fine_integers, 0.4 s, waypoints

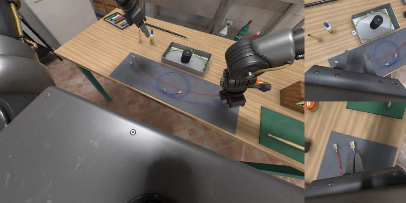R 456 -242 42, 17 -43 -88, -92 -38 1, 2. L 597 263 190, 36 -30 -88, -64 -76 0, 40. Base. Camera 108 24 487, 42 17 -89, 38 -92 0
45560,-24184,4244,23352,-15600,5688,165,59718,26305,19002,27205,-9938,6800,3985,0,0,0

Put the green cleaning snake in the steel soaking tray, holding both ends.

46100,-24405,1684,23587,-15314,5747,34,59769,26259,18990,27188,-9949,6826,3985,-4,0,-3
